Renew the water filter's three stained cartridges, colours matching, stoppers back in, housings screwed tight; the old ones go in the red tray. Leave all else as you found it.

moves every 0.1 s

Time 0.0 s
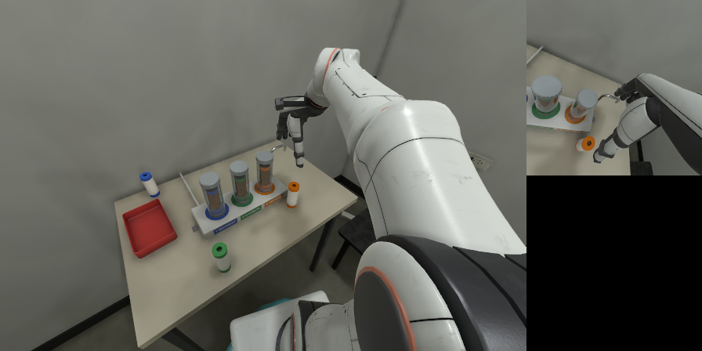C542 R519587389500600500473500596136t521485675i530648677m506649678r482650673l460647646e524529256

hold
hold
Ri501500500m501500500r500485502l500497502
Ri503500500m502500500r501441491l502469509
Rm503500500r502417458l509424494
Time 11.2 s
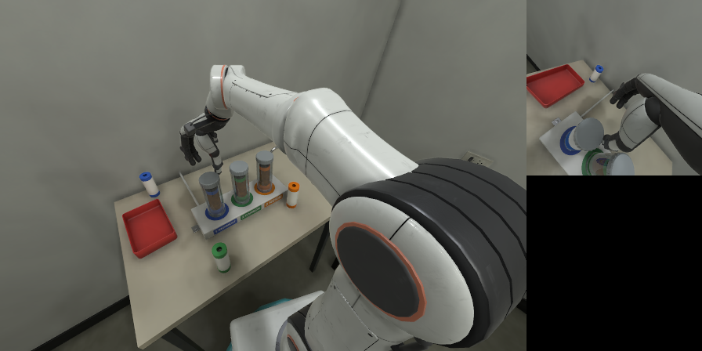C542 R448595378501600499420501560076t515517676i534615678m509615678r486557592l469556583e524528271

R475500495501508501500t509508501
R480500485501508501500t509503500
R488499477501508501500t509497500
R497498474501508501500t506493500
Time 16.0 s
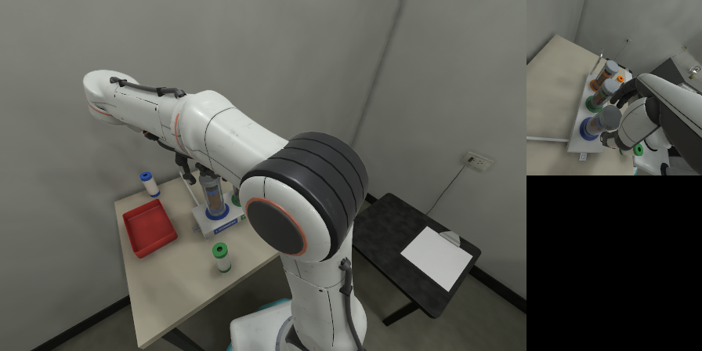C542 R455595362499600501596500527075t521519677i534615678m509615678r486557594l470556584e506531284

hold
R501500499499500500500
Rt500501500i500499500m500499500
Rt500505500i500495500m500495500
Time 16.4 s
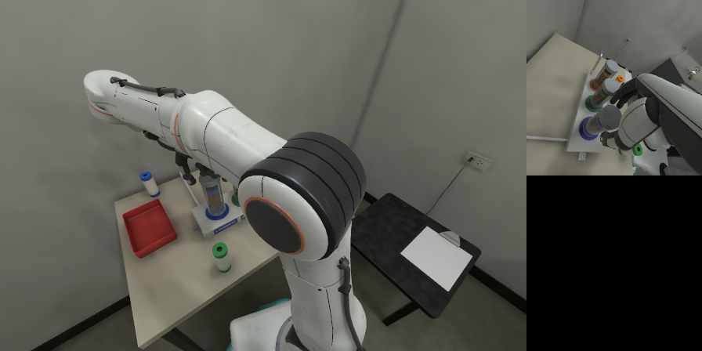C542 R455595362500600500596500527074t521519677i534614678m509614678r486557594l470556584e506531285

Rm500495500
Rt500504500i500495500m500495500
Rt500504500i500495500m500495500
Rt500504500i500495500m500495500
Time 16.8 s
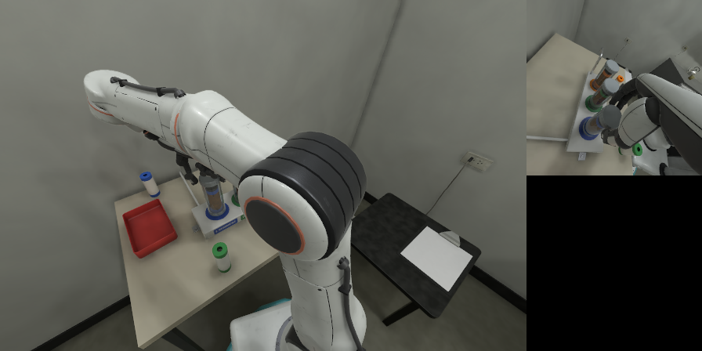C542 R455595362500600500596500527062t521524677i534608678m509608678r486557594l470556584e506531285

Rt500504500i500495500m500495500
Rt500504500i500499500m500495500
R501499500t500504500m500500499
Rt500502499i500497499m500498499
Rt501517497i499489498m500491497r500500497l500500498
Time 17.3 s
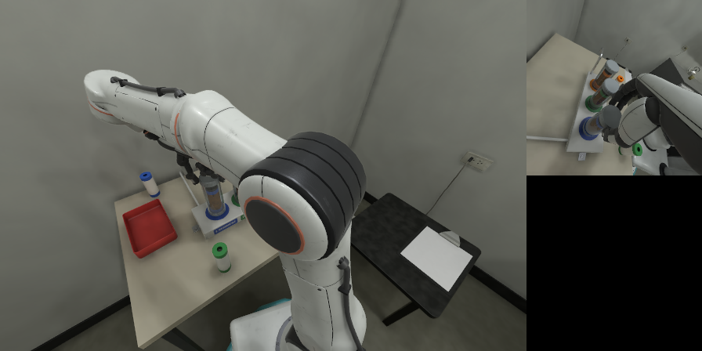C542 R455595362500600500596500527056t521528676i534606678m509605678r486557594l470556584e506531285

Rt503531492i498482496m500483495r500500496l501500496
Rt504539490i498479496m499480494r500500496
Rt504538489r500500496l501501496
Rt504538489i498479496r500500496l501501496
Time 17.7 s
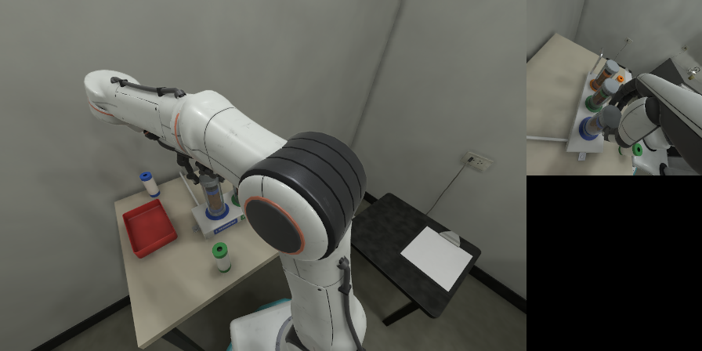C542 R455595362500600500596500527052t521530676i534604678m508603678r486557589l470556580e506531285

Rm500481494r500501496
Rr500501496l500501497
hold
Rr500501496l500501497
